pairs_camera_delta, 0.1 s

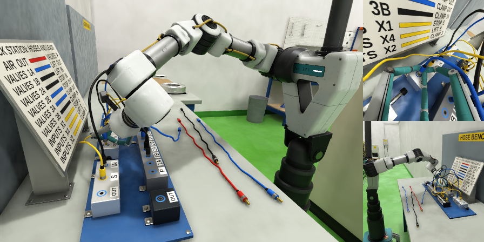R -237 50 630, -60 30 75, 74 -17 66, 7, tips 0 -15 199, 4 6 196, -4 6 197. Base. Camera 354, 6 -94 -35

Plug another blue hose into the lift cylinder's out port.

position x=+3 y=+3 z=-1 rotation rx=+0.0 ry=+0.0 rz=-0.3 grip=-1 thumb thumb_x=+0 thumb_y=+19 thumb_z=-6 index index_x=-14 index_y=-12 index_z=-7 middle middle_x=+14 middle_y=-12 middle_z=-7 | base forward=+0 left=+0 turn_left=+0.0
